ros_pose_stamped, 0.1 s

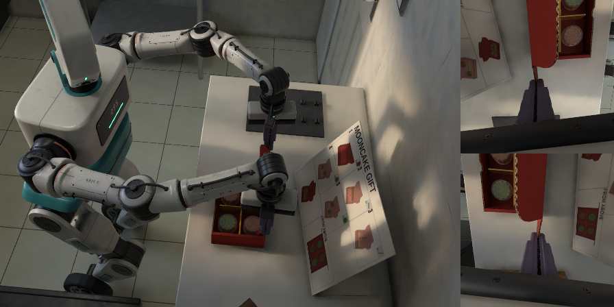R 633 -197 179, 4 1 -100, 100 8 4, 2. L 586 80 179, 5 1 -100, -97 -24 -5, 2. Base. Camera 644 -799 1256, -12 60 -79, 97 24 4
right_pose: {position: {x: 0.6329, y: -0.1973, z: 0.1790}, orientation: {x: 0.677, y: 0.735, z: 0.017, w: 0.015}}
right_gripper: {position: 0.0020}
left_pose: {position: {x: 0.5863, y: 0.0796, z: 0.1786}, orientation: {x: -0.788, y: 0.615, z: -0.015, w: 0.017}}
left_gripper: {position: 0.0020}
base: {forward: 0.0000, left: 0.0000, turn_left: 0.000}

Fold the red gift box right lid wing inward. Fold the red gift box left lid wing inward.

right_pose: {position: {x: 0.6248, y: -0.1968, z: 0.1790}, orientation: {x: 0.742, y: 0.670, z: 0.025, w: 0.014}}
right_gripper: {position: 0.0001}
left_pose: {position: {x: 0.5780, y: 0.0772, z: 0.1796}, orientation: {x: -0.839, y: 0.544, z: -0.020, w: 0.017}}
left_gripper: {position: 0.0003}
base: {forward: -0.0001, left: 0.0000, turn_left: 0.000}
